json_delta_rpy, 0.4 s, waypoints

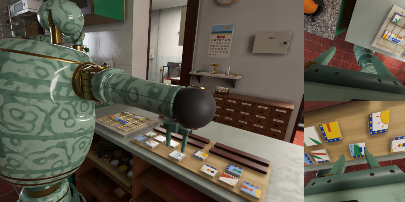R 324 -422 55, 0 1 -100, -7 -100 -1, 59. L 400 304 294, 0 0 -100, 0 -100 0, 110. Base. Camera -279 -662 413, 82 50 -26, 53 -84 6

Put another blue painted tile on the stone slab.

{"right": {"position": {"x": -2.9, "y": -9.4, "z": -3.2}, "rotation": {"roll": -0.5, "pitch": -0.1, "yaw": -2.6}}, "left": {"position": {"x": 0.5, "y": 0.3, "z": -0.2}}}
